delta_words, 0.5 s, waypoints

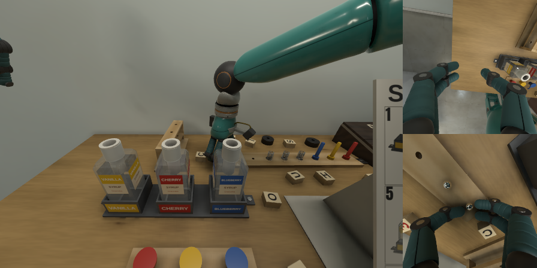R 61 276 329, -1 100 0, -62 -1 -79, 16, tips 0 -17 129, 12 16 130, -12 16 130. L -367 28 242, 0 100 0, 100 0 8, 40, tips 0 29 145, 12 -28 147, -12 -28 146. Base. Head 0 30. Camera 286, 0 50 87, 100 0 0

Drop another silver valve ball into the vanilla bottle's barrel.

R up 1 close 15t500506500i500493500m500490500 L right 0 open 1t500500500i500500500m500499500 E499500
